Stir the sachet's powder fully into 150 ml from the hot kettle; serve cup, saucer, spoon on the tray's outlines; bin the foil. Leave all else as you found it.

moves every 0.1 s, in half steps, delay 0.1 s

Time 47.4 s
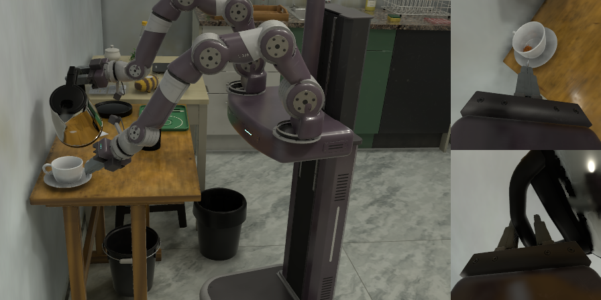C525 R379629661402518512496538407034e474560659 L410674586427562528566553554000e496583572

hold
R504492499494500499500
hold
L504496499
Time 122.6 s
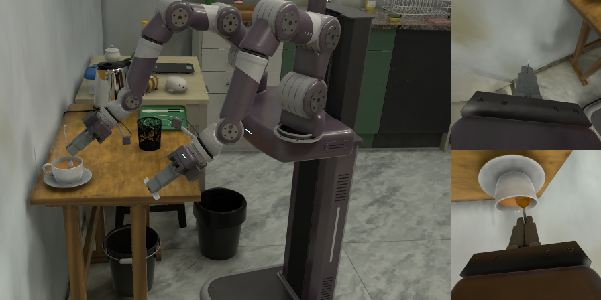C525 R393667598428562469539500408006e467571634 L462654526423562485526553581000e533557556

R474498520
R486496530
R502496535
R519498528
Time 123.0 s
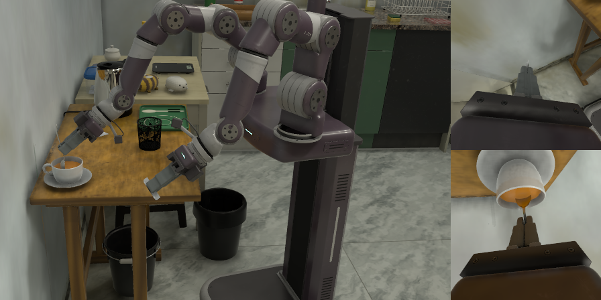C525 R388667601428562469539500408006e464573636 L462654526423562485526553581000e533557556

R529498518
R533498500
R529498485
R517500473
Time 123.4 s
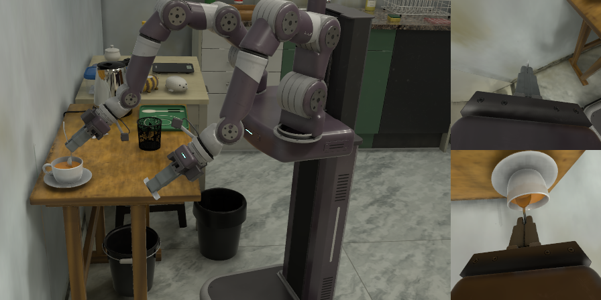C525 R393667604428562469539500408006e467570637 L462654526423562485526553581000e533557556

R502498468
R485498473
R472498485
R469498502
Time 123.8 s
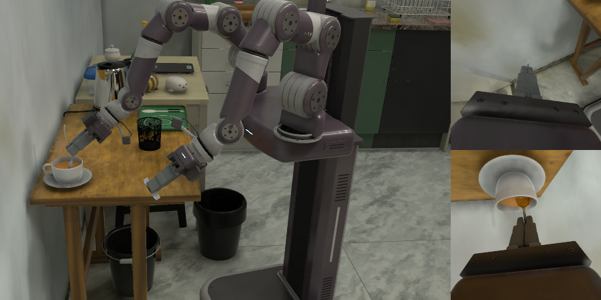C525 R392667598428562469539500408006e466572634 L462654526423562485526553581000e533557556

R472498519
R486496530
R502496535
R519498528
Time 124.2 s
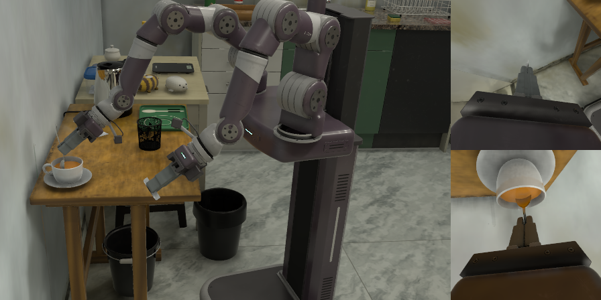C525 R387667601428562469539500408006e464573636 L462654526423562485526553581000e533557556

R531498518
R535498500
R529498485
R515498472
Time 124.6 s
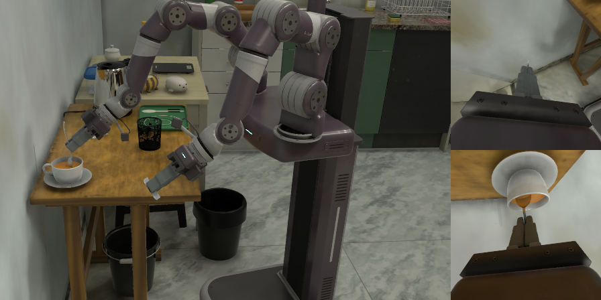C525 R393667604428562469539500408006e466571638 L462654526423562485526553581000e533557556

R502498468
R485498473
R475498483
R481498492
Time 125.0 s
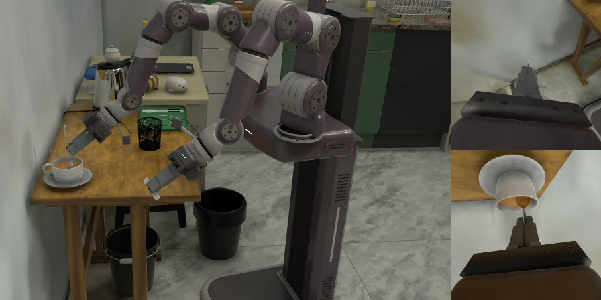C525 R393667598428562469539500408006e467571634 L462654526423562485526553581000e533557556

hold
R502498502
hold
hold
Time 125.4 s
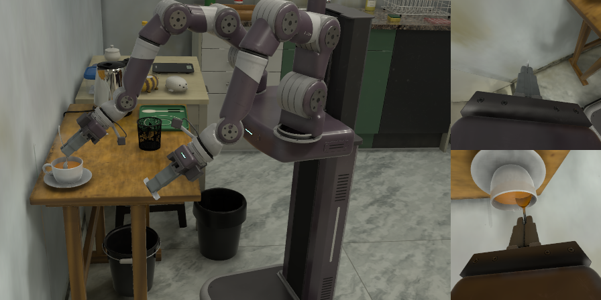C525 R391667597428562469539500408006e466573634 L462654526423562485526553581000e533557556

hold
R500500502
R500500502
hold
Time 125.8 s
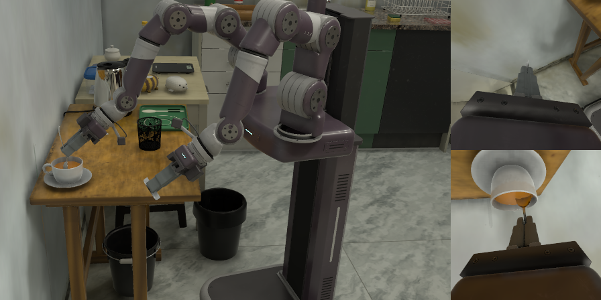C525 R390667597428562469539500408006e466573634 L462654526423562485526553581000e533557556

hold
hold
hold
hold
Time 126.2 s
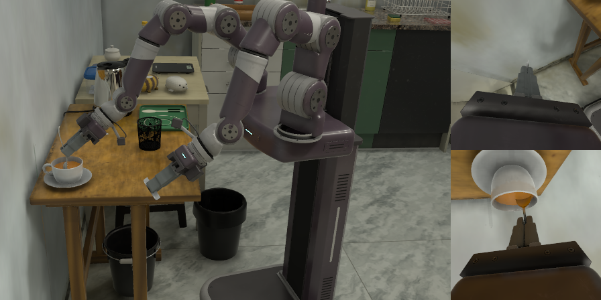C525 R390667597428562469539500408006e466573634 L462654526423562485526553581000e533557556

hold
hold
hold
hold
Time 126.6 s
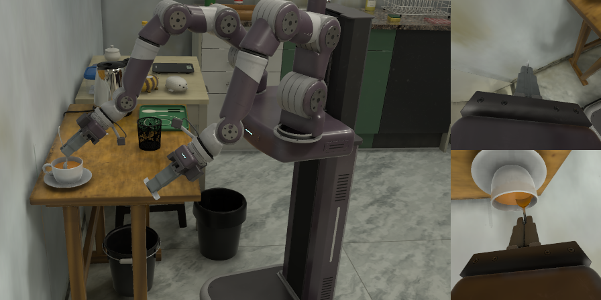C525 R390667597428562469539500408006e466573634 L462654526423562485526553581000e533557556

hold
hold
hold
hold
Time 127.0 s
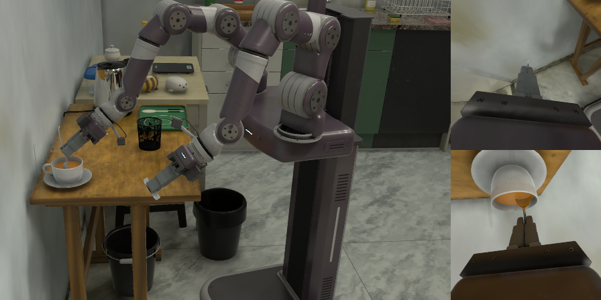C525 R390667597428562469539500408006e466573634 L462654526423562485526553581000e533557556

hold
hold
hold
hold
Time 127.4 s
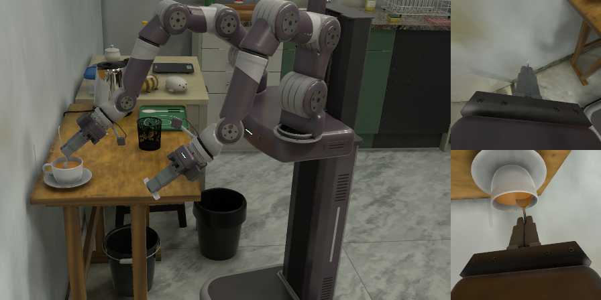C525 R390667597428562469539500408006e466573634 L462654526423562485526553581000e533557556

R502496509
R503492517
R504484521
R505474519
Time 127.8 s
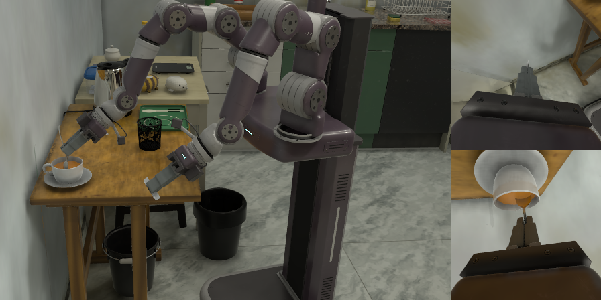C525 R390666599428562469539500408006e466571635 L462654526423562485526553581000e533557556

R502462511
R501456504
R502460502
R502468502
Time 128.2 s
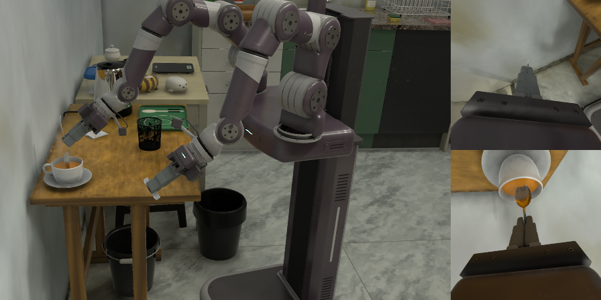C525 R391660601428562469539500408006e468567637 L462654526423562485526553581000e533557556

R500476500
R502478502
R504476511
R509474526504498503500
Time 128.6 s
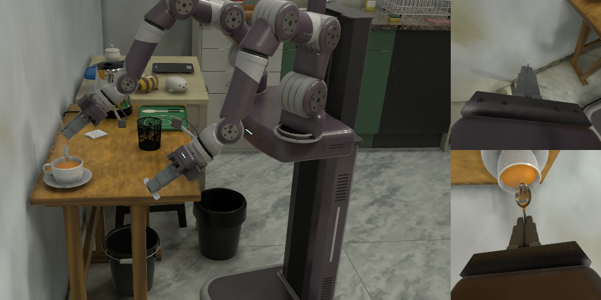C525 R391654601428562469539500408006e470563638 L462654526423562485526553581000e533557556

R524482559519480506500
R536490592537462509500
R543500610547450511500
R544506614551446511500
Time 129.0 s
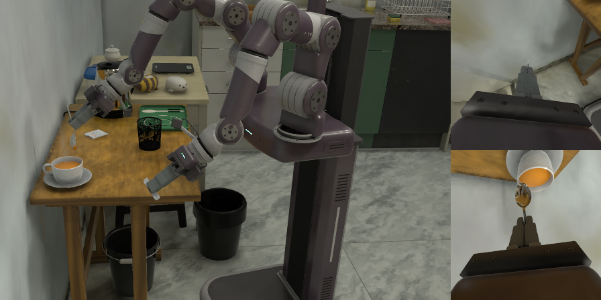C525 R395650613430563468551514415006e473557646 L462654526423562485527553581000e533557556

R546510616550448513500
R546510616548452513500
R545512618545454512500
R547514621543456510500
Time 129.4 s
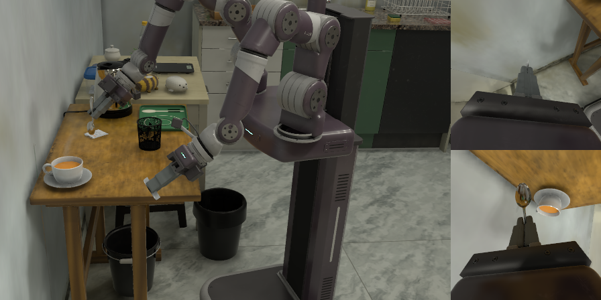C525 R403652638435568466574546451006e476552661 L462654526423562485527553581000e533557556

R545514620543458510500
R545514620543458510500
R545516618541460510500
R543516620539460511500
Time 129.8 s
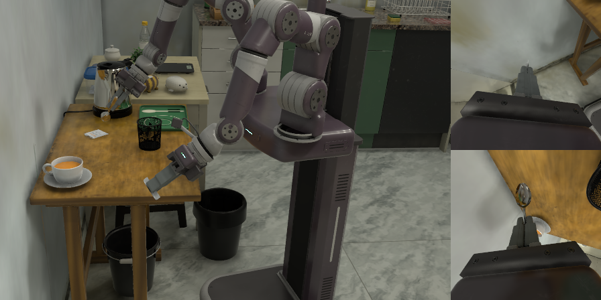C525 R412655663440573468579561492006e479551675 L462654526423562485527553581000e533557556

R543518620539460511500
R543518620539462509500
R545520620541462510500
R543520622541460510500
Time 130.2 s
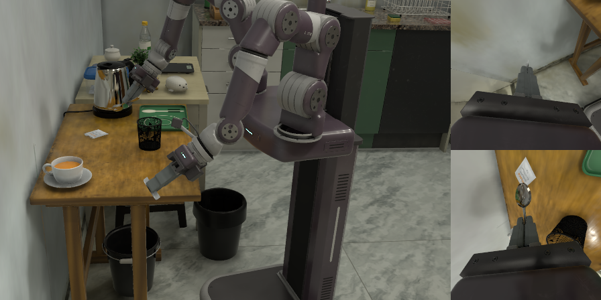C525 R421659689443577472570564532006e482552690 L462654526423562485527553581000e533557556

R543520622543458512500
R543522622543458512500
R543524620545456512500
R541526619546454513500
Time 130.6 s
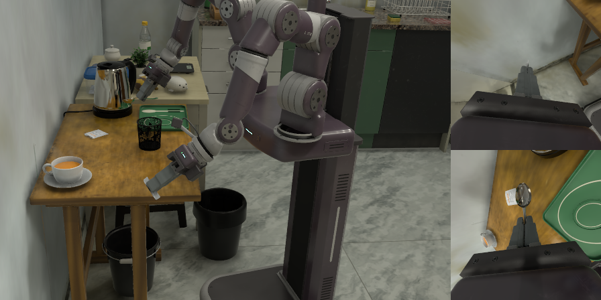C525 R430664715443580478549554568006e487557703 L462654526423562485527553581000e533557556

R541528619550452513500
R539530617554448514500
R537530608556446514500
R531532595554448514500
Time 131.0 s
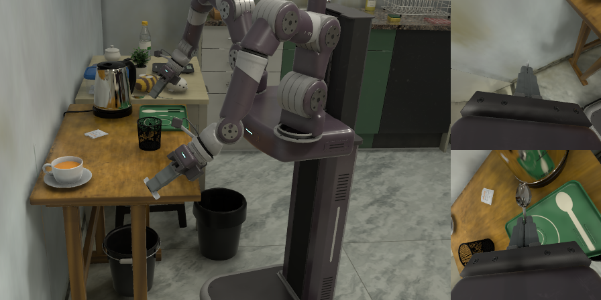C525 R439670743442580487510523597006e494568718 L462654526423562485527553581000e533557556

R527538576539464509500
R520540557521482506500
R513526531
R506510511
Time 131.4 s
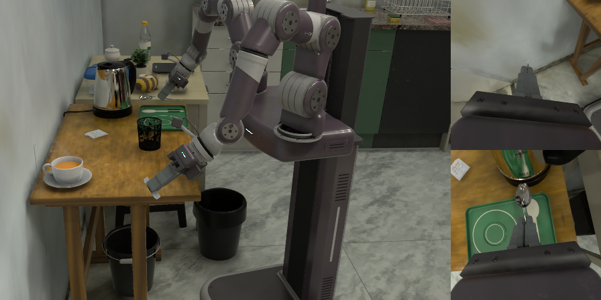C525 R443678757439579491487501599006e497577725 L462654526423562485527553581000e533557556

hold
R500498498
hold
R500498500500498500500
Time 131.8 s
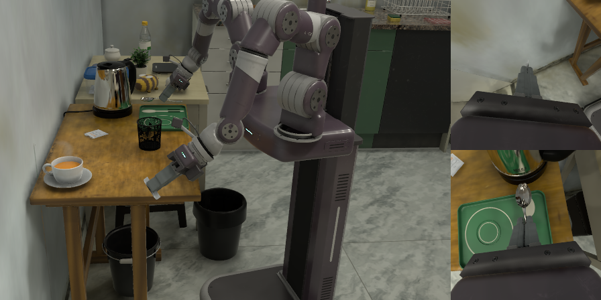C525 R444679758439579492487500599006e497578725 L462654526423562485526553581000e533557556

hold
hold
hold
hold
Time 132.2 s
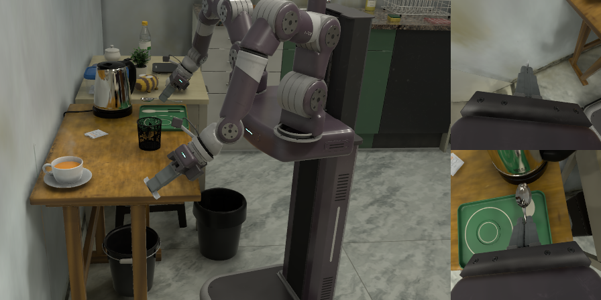C525 R443679758439579491486500599006e497578725 L462654526423562485526553581000e533557556

hold
hold
hold
hold
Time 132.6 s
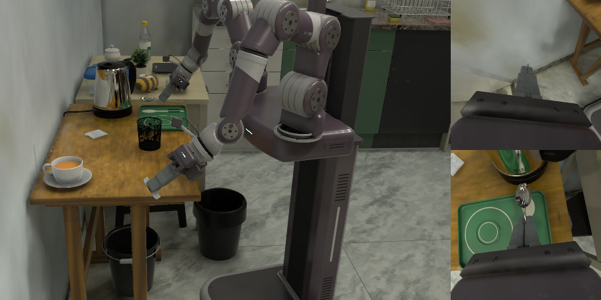C525 R443679758439579491486500599006e497578725 L462654526423562485526553581000e533557556

R500500498
R502512502500502500500
R503526507500504500500
R504538509
